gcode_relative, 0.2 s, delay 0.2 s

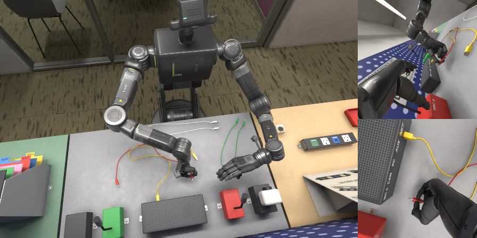R 582 -33 866, 41 64 -65, -9 -68 -73, 1, tips 18 34 106, 19 56 108, 6 45 63, -10 43 56, -22 42 51. L 615 116 964, 45 -51 -73, 13 85 -51, 96, tips 15 12 123, 21 -106 124, 4 -106 125, -13 -107 122, -28 -104 102. Base. Camera 744 -143 1851, -44 8 -90, 14 99 2

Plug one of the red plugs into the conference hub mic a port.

T1 G91 G1 X0.0 Y0.0 Z0.0 A0.0 B0.0 C0.0 S0.4
T1 M100 (thumb) 0.2 -0.6 0.2
T1 M100 (index) 0.7 -0.2 0.2
T2 G91 G1 X-0.1 Y-0.3 Z0.1
